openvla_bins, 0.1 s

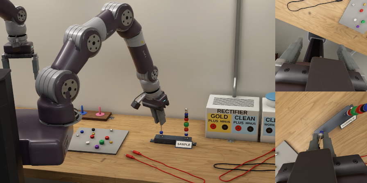R 88 112 1798, 23 81 54, 75 20 -63, 14. L -420 -57 1668, 3 94 34, 100 -2 -2, 94. Base. Camera 823, -3 -94 -34

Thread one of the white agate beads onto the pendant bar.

128 134 130 136 130 121 32 128 128 128 128 128 128 255 128 128 128
